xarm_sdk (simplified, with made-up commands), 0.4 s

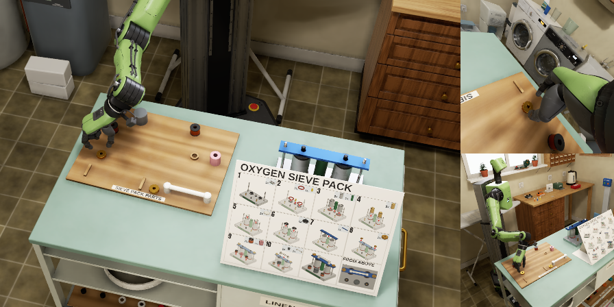R 481 -579 62, -1 0 -100, -19 -98 0, 23, tips 15 20 124, 15 73 125, 6 43 74, -10 40 66. Base. Camera 1708 -687 1500, -58 25 -78, 35 94 4
arm.set_servo_cartesian([480.7, -578.6, 62.2, -179.8, 0.4, -10.7])
arm.set_gripper_position(202)
arm.move_thumb(15.1, 20.4, 124.3)
arm.move_index(15.0, 73.2, 125.4)
arm.move_middle(6.4, 43.2, 74.2)
arm.move_ring(-9.9, 40.3, 66.2)
base.move(0.0, 0.0, 0.0)

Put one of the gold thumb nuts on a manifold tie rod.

arm.set_servo_cartesian([479.5, -579.1, 52.0, -179.9, 0.3, -10.6])
arm.set_gripper_position(205)
arm.move_thumb(15.2, 20.4, 124.4)
arm.move_index(15.2, 73.4, 125.2)
arm.move_middle(5.6, 43.4, 74.1)
arm.move_ring(-9.7, 40.3, 65.8)
